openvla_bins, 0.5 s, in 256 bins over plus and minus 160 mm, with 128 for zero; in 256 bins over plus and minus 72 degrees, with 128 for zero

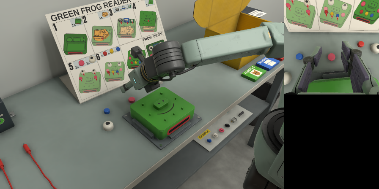R -34 -29 799, -39 22 89, 81 -38 45, 45. Camera 555, -1 -77 -64

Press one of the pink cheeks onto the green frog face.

126 137 140 89 146 107 96
